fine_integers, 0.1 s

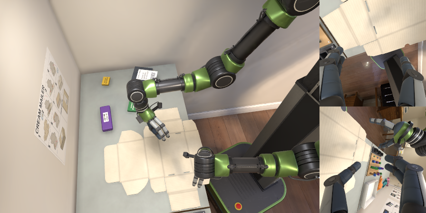R 529 -219 211, -22 82 -53, -13 52 85, 55, tips 0 -37 145, 12 35 146, -12 35 146. L 429 -42 124, 0 0 -100, -70 -72 0, 126, tips 0 75 145, 12 -74 147, -12 -74 147. Base. Camera 740 207 1180, -24 -49 -84, -89 45 -1
52930,-21928,21138,3406,-26221,-14457,5471,0,-3658,14539,1151,3523,14619,-1152,3523,14619,42926,-4191,12358,-29084,11819,-36,12610,0,7518,14543,1151,-7410,14652,-1151,-7410,14652,0,0,0

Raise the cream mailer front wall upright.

53224,-22018,20904,3425,-26171,-14580,5514,0,-3685,14542,1152,3559,14623,-1151,3559,14623,43225,-4326,12231,-29070,11810,24,12610,0,7519,14542,1152,-7410,14652,-1151,-7410,14652,2265,-236,-944
